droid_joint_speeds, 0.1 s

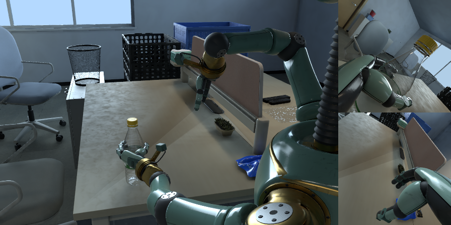R joints 150 31 61 103 -75 -105 130, 385 -194 287, 18 8 -98, 30 -95 -2, 61, tips 13 3 105, 20 77 106, 5 76 105. L joints 67 -11 84 41 -44 34 34, 576 -140 122, 47 -88 0, -88 -47 0, 54, tips 12 -5 104, 18 -73 105, 4 -69 105. Torso joints 583. Camera 42 513 564, 49 -79 -37, -85 -53 0

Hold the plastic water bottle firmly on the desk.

[0.08, -0.66, -0.51, -0.71, 0.74, 0.10, 0.64, 0.24, 0.000, 0.000, 0.000, 0.000, 0.000, 0.000, 0.000, 0.000, 0.000, 0.02, 0.02, 0.01, 0.06, 0.06, 0.01, -0.07, 0.36, 0.000, 0.000, 0.000, 0.000, 0.000, 0.000, 0.000, 0.015, 0.000, -0.009]
